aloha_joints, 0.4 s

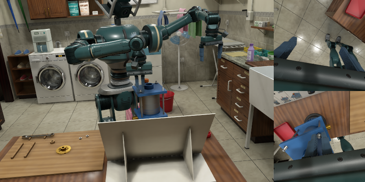R joints 91 21 -82 78 -89 98 -102, 521 -83 1109, -2 1 -100, -35 -94 -1, 12. L joints -18 116 21 105 114 -85 23, 395 406 1168, 0 0 -100, 0 -100 0, 110. Torso joints 489. Base. Camera 1488 -484 1463, -88 35 -33, 39 92 -6
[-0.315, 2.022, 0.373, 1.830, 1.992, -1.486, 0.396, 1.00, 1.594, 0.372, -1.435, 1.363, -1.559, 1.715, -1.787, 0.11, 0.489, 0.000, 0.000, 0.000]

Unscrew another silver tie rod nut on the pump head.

[-0.320, 2.026, 0.375, 1.827, 1.994, -1.484, 0.395, 1.00, 1.595, 0.373, -1.437, 1.362, -1.574, 1.715, -2.612, 0.00, 0.489, 0.000, 0.000, 0.000]
